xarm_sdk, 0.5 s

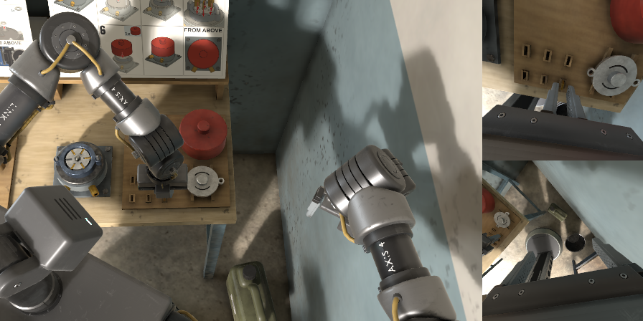R 402 -374 341, 0 0 -100, 0 -100 0, 110. L 400 8 41, 0 0 -100, 50 -87 0, 17. Camera 17 -257 1210, 43 11 -90, 44 -89 10
right.set_servo_cartesian([401.5, -373.8, 341.2, -180.0, 0.0, 0.0])
right.set_gripper_position(850)
left.set_servo_cartesian([400.3, 8.1, 40.7, 179.9, -0.1, 30.1])
left.set_gripper_position(129)

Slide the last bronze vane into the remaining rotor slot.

right.set_servo_cartesian([401.5, -373.9, 341.2, -180.0, 0.0, 0.0])
left.set_servo_cartesian([399.9, 8.2, 29.1, 179.9, -0.1, 30.1])
